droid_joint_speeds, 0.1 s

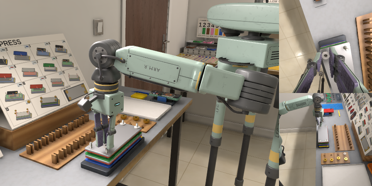R joints -48 104 79 98 75 99 -66, 729 -27 947, 0 0 -100, 24 -97 0, 18. Torso joints 617. Base. Camera 1034 572 1306, -54 -78 -31, -83 56 3

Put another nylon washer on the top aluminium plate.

[0.00, -0.03, 0.03, 0.03, 0.03, -0.03, -0.02, 0.90, 0.000, 0.000, 0.000, 0.00]
